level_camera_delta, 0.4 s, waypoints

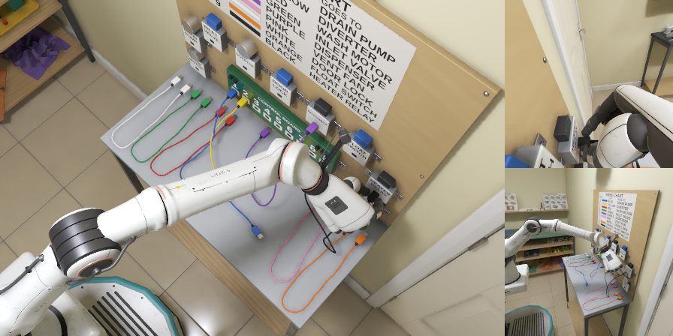R 265 1169 409, 50 76 41, 49 14 -86, 3, tips 14 50 175, 25 85 180, 9 64 89, -14 61 79, -31 60 72. Base. Camera 1368, -1 92 38, 100 1 0

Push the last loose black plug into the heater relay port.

R461479472498496498511t504490501i498509499m500498507r500499502l500499502 B500500500
